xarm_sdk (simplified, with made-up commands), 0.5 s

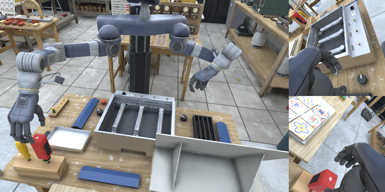R 616 -497 264, 0 0 -100, 96 -29 0, 62, tips 15 9 124, 21 86 126, 4 85 125, -13 86 122, -27 84 111. L 399 221 223, 0 0 -100, 0 100 0, 35, tips 15 -22 124, 24 -72 125, 6 -72 125, -10 -40 66, -21 -39 59. Base. Camera 1106 -228 761, -77 18 -61, 20 98 4
right.set_servo_cartesian([615.9, -497.3, 264.1, 180.0, 0.0, 73.0])
right.set_gripper_position(545)
right.move_thumb(15.2, 8.9, 124.4)
right.move_index(20.7, 85.6, 125.7)
right.move_middle(4.3, 85.4, 125.1)
right.move_ring(-12.5, 86.4, 121.8)
right.move_little(-26.5, 84.1, 110.6)
left.set_servo_cartesian([399.3, 221.5, 222.9, -180.0, -0.1, -179.9])
left.set_gripper_position(306)
left.move_thumb(14.8, -22.1, 124.1)
left.move_index(23.8, -71.6, 124.9)
left.move_middle(6.2, -71.8, 124.8)
left.move_ring(-9.7, -39.9, 65.8)
left.move_little(-21.5, -39.0, 59.5)
base.move(0.0, 0.0, 0.0)

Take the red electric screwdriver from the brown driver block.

right.set_servo_cartesian([615.9, -496.5, 205.5, 180.0, 0.0, 72.5])
right.set_gripper_position(544)
right.move_thumb(15.3, 8.6, 124.4)
right.move_index(20.8, 85.4, 125.7)
right.move_middle(4.3, 84.9, 125.1)
right.move_ring(-12.6, 86.2, 121.8)
right.move_little(-27.0, 87.7, 108.9)
left.set_servo_cartesian([399.6, 221.3, 222.8, -180.0, 0.0, -179.9])
left.set_gripper_position(308)
left.move_thumb(14.9, -22.7, 124.1)
left.move_index(23.8, -71.6, 124.8)
left.move_middle(6.1, -71.8, 124.8)
left.move_ring(-9.8, -39.8, 65.8)
left.move_little(-21.1, -39.1, 59.0)
base.move(-0.3, -0.1, 0.0)
